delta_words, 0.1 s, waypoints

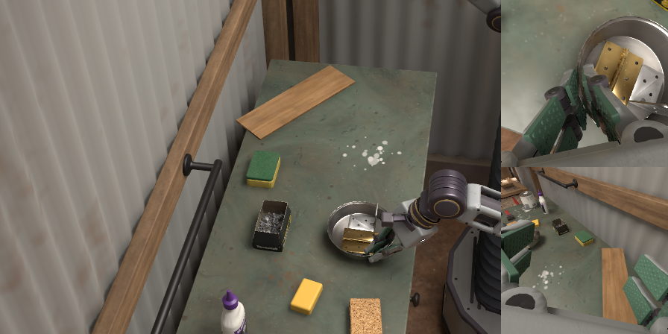R 202 1119 1746, -65 34 -68, -58 35 73, 112. L 169 1395 1145, -53 84 11, -42 -38 83, 8. Camera 1434, -5 70 71, 100 8 0

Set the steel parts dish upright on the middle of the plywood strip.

R right 1 tipaway 0 L up 9 tipaway 1 close 7
